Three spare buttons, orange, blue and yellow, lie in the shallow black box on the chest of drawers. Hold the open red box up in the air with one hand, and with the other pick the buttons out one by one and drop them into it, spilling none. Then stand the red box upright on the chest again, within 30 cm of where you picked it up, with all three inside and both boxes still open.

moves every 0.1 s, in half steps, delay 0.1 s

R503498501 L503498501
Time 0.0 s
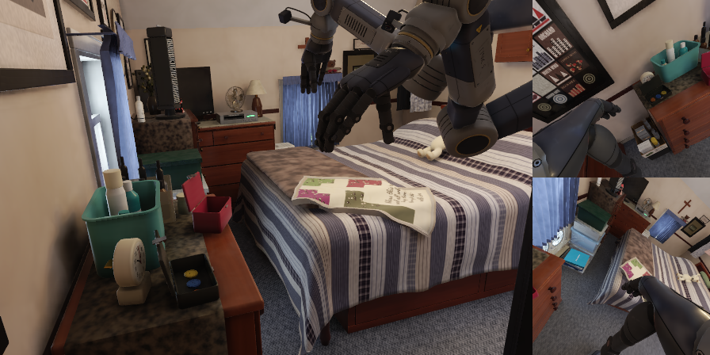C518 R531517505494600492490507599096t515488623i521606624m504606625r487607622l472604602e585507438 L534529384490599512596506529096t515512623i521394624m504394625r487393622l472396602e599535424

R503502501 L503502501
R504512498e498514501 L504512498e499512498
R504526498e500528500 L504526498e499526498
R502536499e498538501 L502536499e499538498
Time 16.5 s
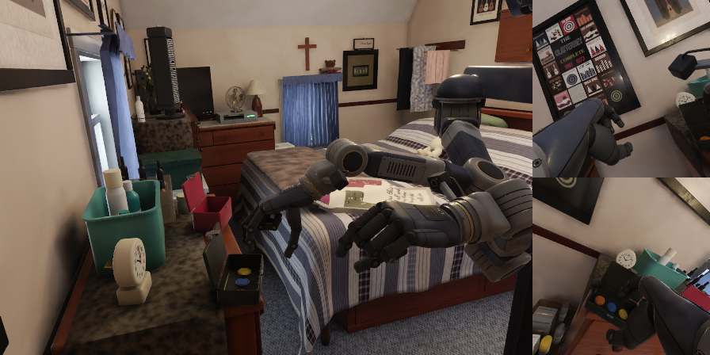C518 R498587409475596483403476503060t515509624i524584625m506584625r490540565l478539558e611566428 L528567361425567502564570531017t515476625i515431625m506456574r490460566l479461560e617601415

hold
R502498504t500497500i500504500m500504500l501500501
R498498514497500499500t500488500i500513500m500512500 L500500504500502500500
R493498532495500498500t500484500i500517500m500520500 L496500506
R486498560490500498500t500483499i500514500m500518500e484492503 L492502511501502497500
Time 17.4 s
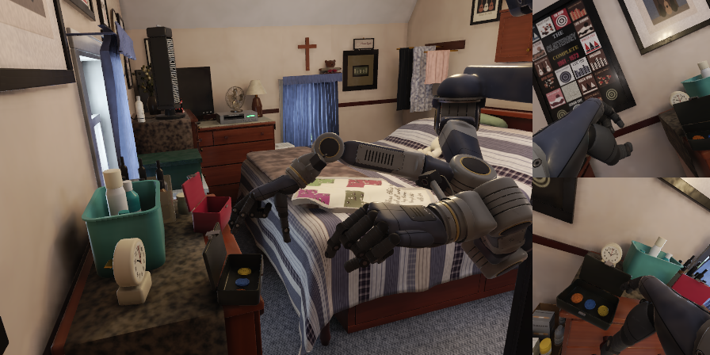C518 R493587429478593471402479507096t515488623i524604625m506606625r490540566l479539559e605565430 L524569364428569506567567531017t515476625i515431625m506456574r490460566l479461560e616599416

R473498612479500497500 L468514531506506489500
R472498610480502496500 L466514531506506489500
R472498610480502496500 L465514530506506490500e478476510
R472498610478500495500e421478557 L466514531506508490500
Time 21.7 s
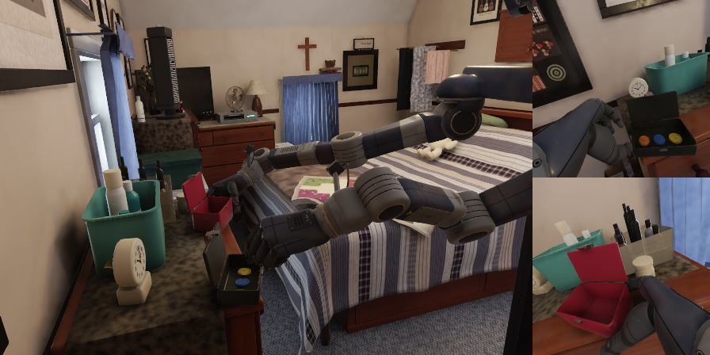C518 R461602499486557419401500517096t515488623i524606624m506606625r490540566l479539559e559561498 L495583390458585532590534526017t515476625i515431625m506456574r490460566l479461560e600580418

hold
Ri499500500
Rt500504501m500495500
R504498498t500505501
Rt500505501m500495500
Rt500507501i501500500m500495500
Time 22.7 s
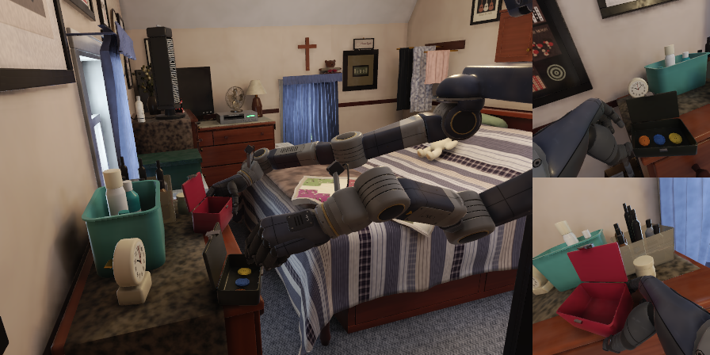C518 R460602499486557419401500517090t515497624i524606624m506597625r490540566l479539559e559561498 L495583390458585532590534526017t515476625i515431625m506456574r490460566l479461560e600580418

Rm500495500
Rm500495500
Rm500499500
Rt500515502i499494502m500494500r500501499l500500499
Rt500529502i499487504m500488499r500500497l500500498
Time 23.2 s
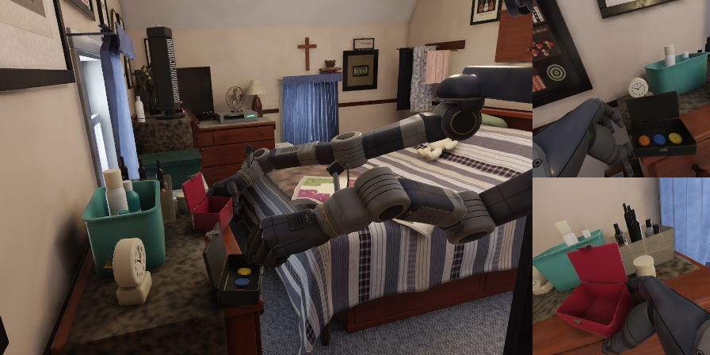C518 R460602499486557419401500517090t515494624i524606624m506592625r490540566l479539559e559561498 L495583390458585532590534526017t515476625i515431625m506456574r490460566l479461560e600580418

Rt501539499i499482504m500482498l500500497
R504496498t501534498m500480497r500500497 L502498499
R504494498t501533498i500485503m500478497r500500497l501500498 L500498500499500498500
R505488496i500488502l501501498 L498500501497496495500
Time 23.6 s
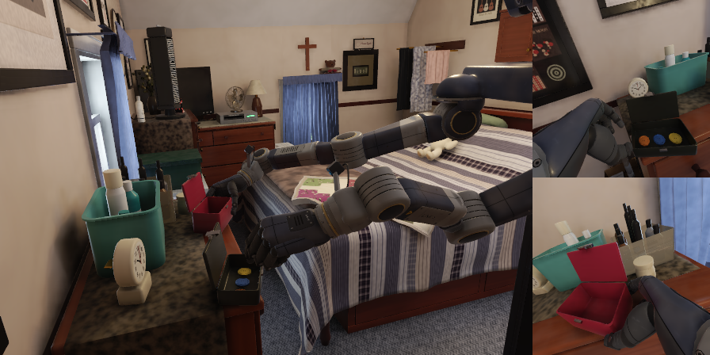C518 R461602499486557419401500517078t515502625i523598626m506592625r491540563l479539556e559561498 L495583391458585532590534526017t515476625i515431625m506456574r490460566l479461560e600580418

R506474490r500500497l501501498 L495502504498492490500
R508462483498498501500e496480482 L491502509496490486500
R513454472496498500500t503534498i499491502r499500497l500500498 L487502510494488483500
R516454459496496500500 L484504514492484479500
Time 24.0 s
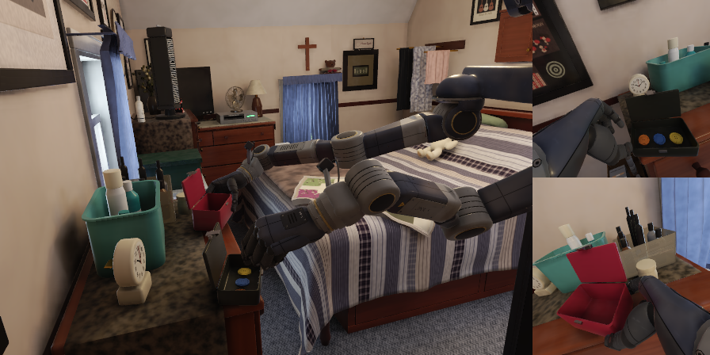C518 R461598497486557419401500516077t514502625i524596627m507591625r491540560l480540554e559558495 L493584391463589528591528530017t515476625i515431625m506456574r490460566l479461560e598578418

R519456447496496502500m499478497r500501498l499500498 L484506512492482477500
R522464439496496502500 L484506512492482477500
R522470434496494500500 L484506512492484477500
R523476432496494500500t503534498i500486503m500480497r499501499l500501499 L482506513492484479500
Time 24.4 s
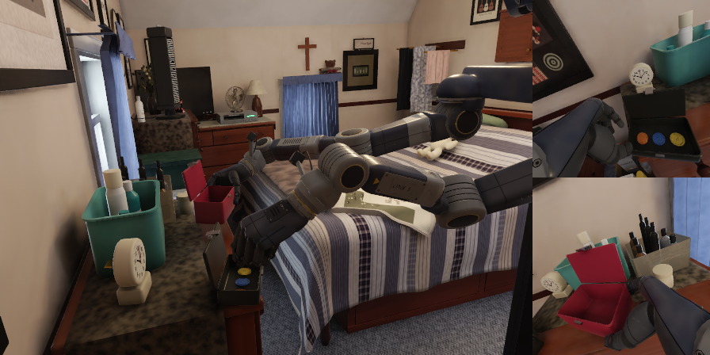C518 R464589487488555417401500514079t514501625i523601626m506591625r490541558l478540552e559555482 L489586394476595519590515540017t515476625i515431625m506456574r490460566l479461560e595570418

R525482431498496501500e512490446 L482510513493484481500
R525486431498494501500 L484516512494486483500
R523490432r500501499l500501500 L487520510496490486500
R522494439500496500500 L491520509496492491500
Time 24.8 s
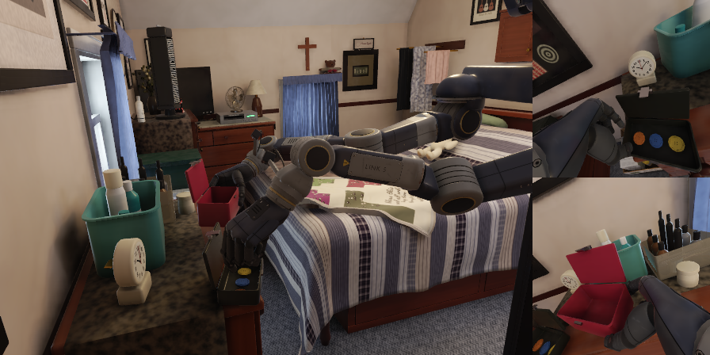C518 R469585470491553416401500510079t514501625i524600626m506590625r490542557l478541551e564554466 L485589397490599511586503550017t515476625i515431625m506456574r490460566l479461560e589558412

R518496454500496500500 L495514504497494493500
R511498473 L499508503
R507498486500498500500
L505500502500500500500
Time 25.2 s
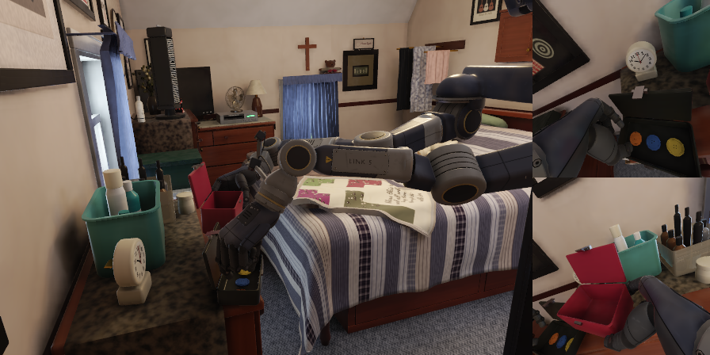C518 R472585461493553416400500508079t514501625i524600626m506590625r490542556l478542551e566554462 L483592398494599509585500553017t515476625i515431625m506456574r490460566l479461560e587553409

Rt504534498i499487502r500501499
hold
hold
Rt505537498i499489502m500482497
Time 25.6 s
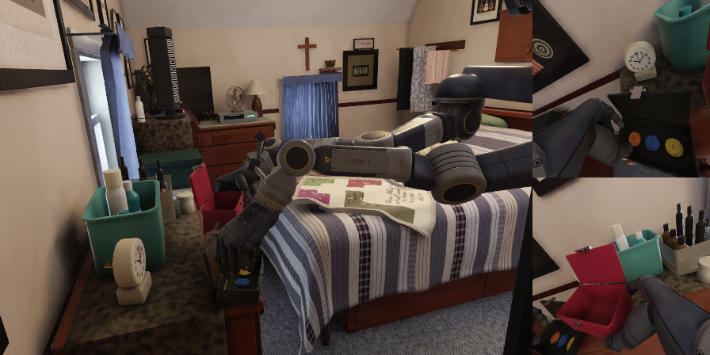C518 R472585461494553416400500508080t515499624i524599626m506589626r490543556l478542551e566554462 L483593399494599509585500553017t515476625i515431625m506456574r490460566l479461560e587553409

hold
L509498500
hold
hold
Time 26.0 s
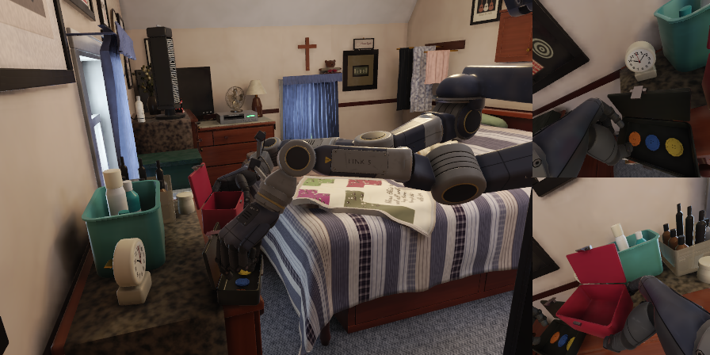C518 R472585461494553416400500508080t516499624i523599626m506589626r490543556l478542551e566554462 L483593399495599509585500553017t515476625i515431625m506456574r490460566l479461560e587554409

hold
L504504500
L504510500
L504520500
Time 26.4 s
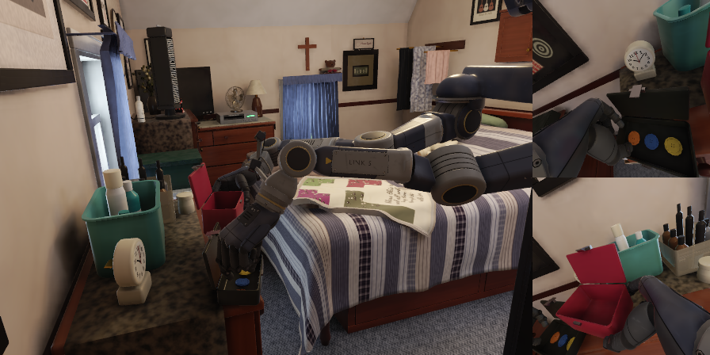C518 R472585461494553416400500508080t516499624i523599626m506589626r490543556l478542551e566554462 L483594399495599509585500553017t515476625i515431625m506456574r490460566l479461560e588554409

L504528500
L504534500
L505536497
L505530497
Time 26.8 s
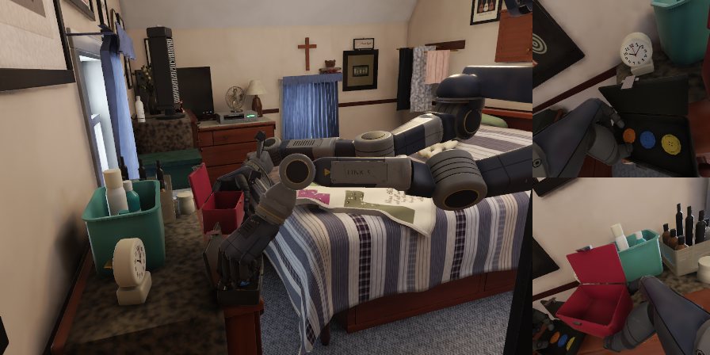C518 R472585461494553416400500508080t516499624i523599626m506589626r490543556l478542551e566554462 L483600399495599509585500553017t515476625i515431625m506456574r490460566l479461560e588556409

L505520497
Rt503537498i500490502m500483497 L506512499
hold
L507506501
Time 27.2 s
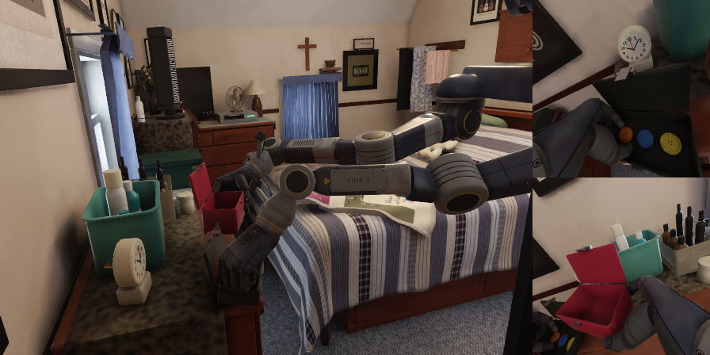C518 R472585461494553416400500508080t516499624i523599626m506589626r490543556l478542551e566554462 L483604399494599509585500553017t515476625i515431625m506456574r490460566l479461560e588558408

L506506499
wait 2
L509502500t500493500i500503501
L509498500
L506498499i500504500
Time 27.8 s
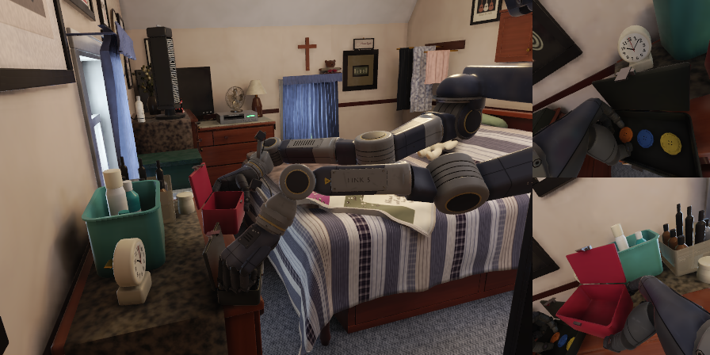C518 R472585461494553416400500508080t515499624i524599626m506589626r490543556l478542551e566554462 L483604399494599509585501553016t515475625i515431625m506456574r490460566l479461560e588558408

Lt500495500i500507500
Ri500491502 Lt500497499i500505499
Lt501494498i501508498m500500497r500500497l500500498
hold
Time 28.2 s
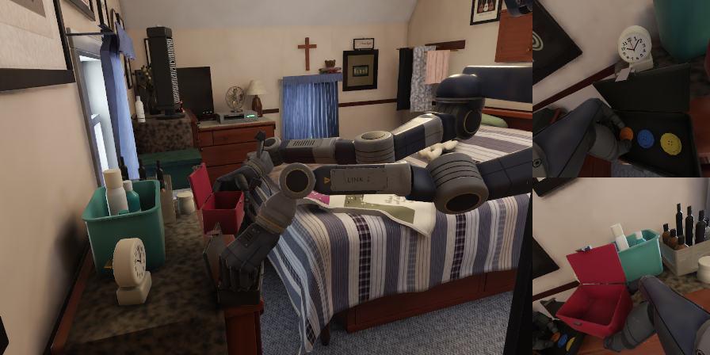C518 R472585461494553416400500508080t515499624i524599626m506589626r490543556l478542551e566554462 L483603399494599509585500553009t515469625i515434626m506456574r490460566l479461560e588558408

Lt501494499i501507499m500500497r500500497l501500497
Lt500495499m500500497r500500497
Lm500500497r500500497l501500498
Li500503499m500500497l500500498
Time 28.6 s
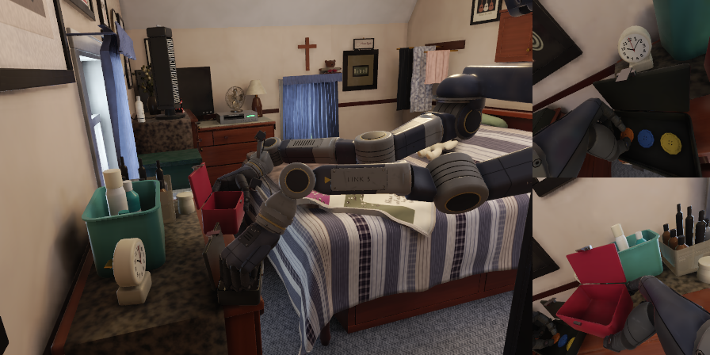C518 R472585461494553416400500508080t515500624i524599626m506589626r490543556l478542551e566554462 L483603399494599509585500553004t515467624i516440625m506456570r490460562l479461557e588558408

Lm500500497r500499498l500500498
hold
hold
L506498499r499499499l500499499
L506490499
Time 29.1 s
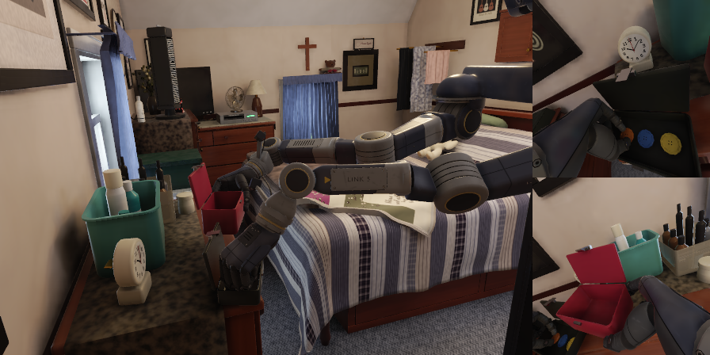C518 R472585461494553416400500508080t515500624i524599626m506589626r490543556l478542551e566554462 L483603399494599509585500553004t515466624i516440625m506456567r491459560l479461554e588558408

L506474499t500496499i500502499
L506454504501500502500t500497499
L504434514503500505500m500500501r500500501l500500501
Rt502537498i499492502 L502422528506498508500
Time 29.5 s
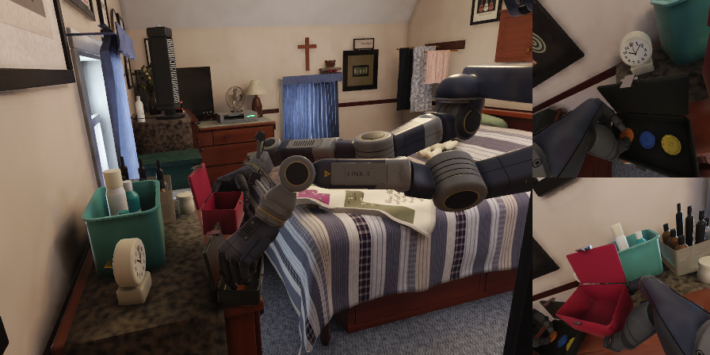C518 R472585461494553416400500508080t515500624i524599626m506589626r490543556l478542551e566554462 L483597400494599509585500553004t515466624i516439625m506456567r490459559l478460554e588555410

L499420545510498513500
L498420556513498518500
L497422563515498522500e506484541
L494424567517498521500
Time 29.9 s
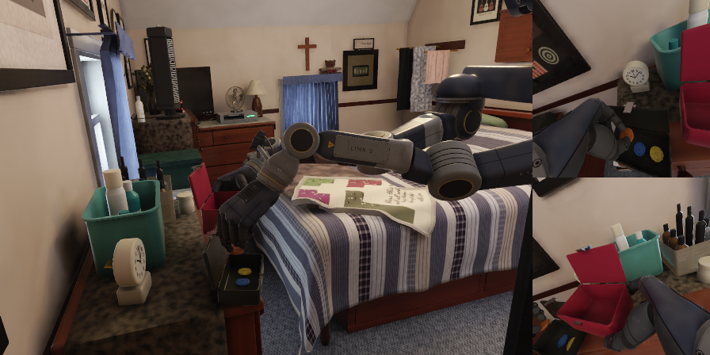C518 R472585461494553416400500508080t515500625i523600626m506590625r490543556l478542551e566554462 L481579411482597517583505555004t515466624i515439625m506456567r490459560l478460555e589552418

L493430570517498523500
L492442572517496523500
L493464579517496523500
L493484579517498523500
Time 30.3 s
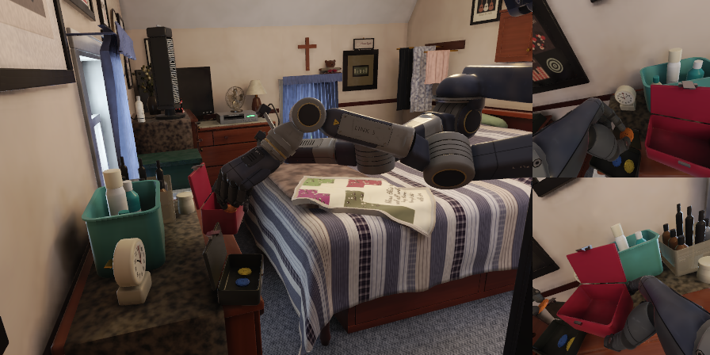C518 R472585461494553416400500508080t515500625i523600626m506590625r490543556l478542551e566554462 L479567425468591527581511557004t515466624i515439625m506456567r490459560l478460555e591550423

L494508567515498522500
L495522551513498518500
L499524531508498512500
L502518514
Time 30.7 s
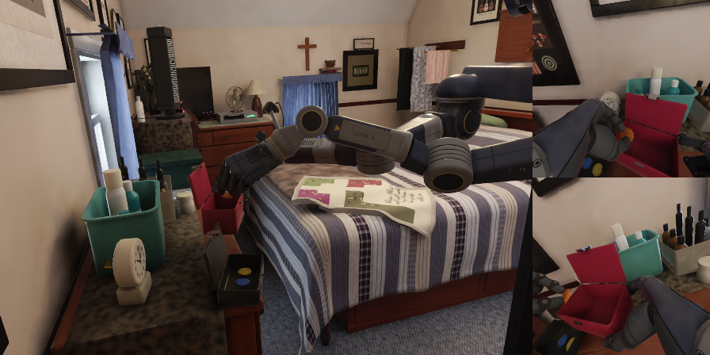C518 R472585461494553416400500508080t515500625i523600626m506590625r490543556l478542551e566554462 L476567440455582536578516560004t515466624i516439625m506456567r490459560l478460555e595556429

L504508505502500504500
hold
L503498496
hold
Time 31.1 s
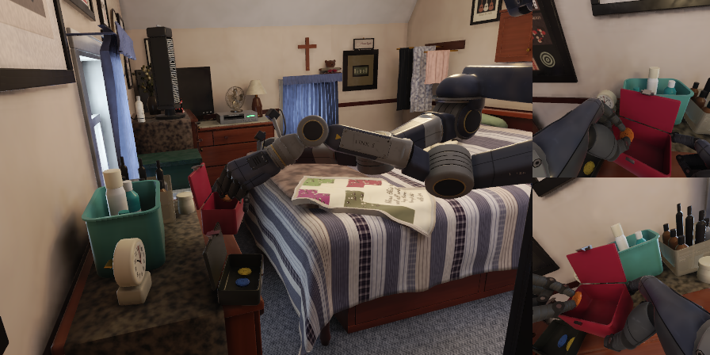C518 R472585461494553416400500508080t515500625i523600626m506590625r490543556l478542551e566554462 L476569443452580537577518561004t515466624i516439625m506456567r490459560l478460555e596559430

hold
Rt504536498i500492502m500481498
hold
hold
hold
